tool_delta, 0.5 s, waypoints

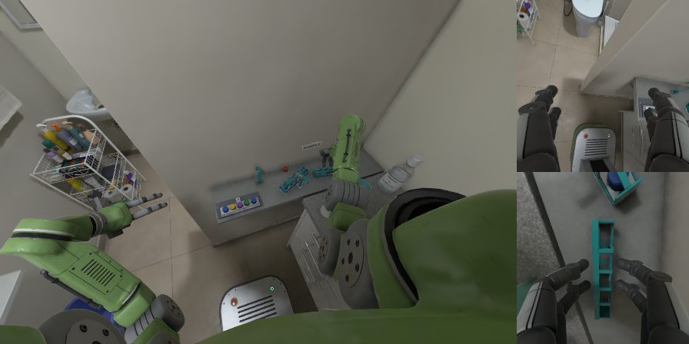R 353 665 521, 1 100 -2, -17 2 98, 38, tips 18 -27 146, 18 27 147, -18 27 147, -18 -27 147. L -391 543 245, 8 80 59, 88 -34 33, 126, tips 18 74 147, 18 -74 147, -18 -74 147, -18 74 147. Base. Head -16 53. Camera 1620, 0 80 60, 100 0 0

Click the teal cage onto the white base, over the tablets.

R490500501501500501499t500500500i500500500m500500500r500500500 L500500500 B500500500
